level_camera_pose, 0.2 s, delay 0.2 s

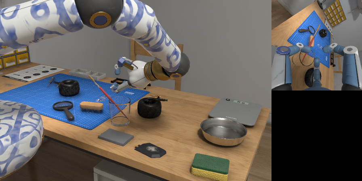R -61 305 917, -70 39 59, 48 -36 80, 36, tips 0 -26 132, 22 13 133, -22 13 133. Camera 483, 0 35 94, 100 0 0
R485576479430539559548464580036t500500500i500500500m500500500

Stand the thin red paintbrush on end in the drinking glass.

R490568475430539559548464580048t500494501i506503500m494503500
